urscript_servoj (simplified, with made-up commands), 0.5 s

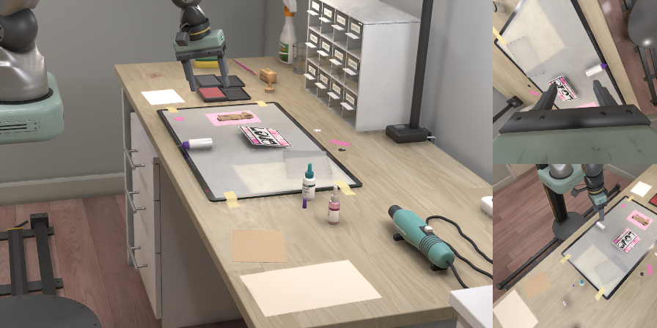R joints 43 19 27 125 -9 25 -72, 474 -126 185, 24 1 -97, -86 47 -21, 70. Torso joints 515. Camera 18 -1928 742, 27 89 -38, 96 -28 2
servoj([0.7437, 0.3333, 0.4778, 2.1750, -0.1642, 0.4385, -1.2534])
rq_move(93)
set_torso([0.515])

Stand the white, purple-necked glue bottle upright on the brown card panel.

servoj([0.5316, 0.4074, 0.2822, 2.3679, 0.0049, 0.0426, -0.7517])
